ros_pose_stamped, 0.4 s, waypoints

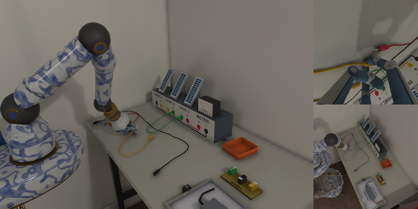R 475 102 10, 51 18 -84, 80 27 54, 22, tips 0 28 102, 12 7 145, -13 7 145. Base. Camera 101 -825 579, 46 80 -40, 85 -52 -7
pose: {position: {x: 0.4748, y: 0.1021, z: 0.0101}, orientation: {x: 0.557, y: 0.781, z: 0.232, w: 0.160}}
gripper: {position: 0.0216}
thumb: {thumb_x: 0.0000, thumb_y: 0.0283, thumb_z: 0.1023}
index: {index_x: 0.0117, index_y: 0.0065, index_z: 0.1450}
middle: {middle_x: -0.0127, middle_y: 0.0074, middle_z: 0.1454}
base: {forward: 0.0000, left: 0.0000, turn_left: 0.000}

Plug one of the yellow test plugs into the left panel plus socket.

pose: {position: {x: 0.4747, y: 0.1023, z: 0.0094}, orientation: {x: 0.557, y: 0.781, z: 0.232, w: 0.160}}
gripper: {position: 0.0041}
thumb: {thumb_x: 0.0000, thumb_y: 0.0285, thumb_z: 0.1021}
index: {index_x: -0.0042, index_y: -0.0005, index_z: 0.1343}
middle: {middle_x: -0.0004, middle_y: 0.0000, middle_z: 0.1379}
base: {forward: 0.0000, left: 0.0001, turn_left: 0.000}
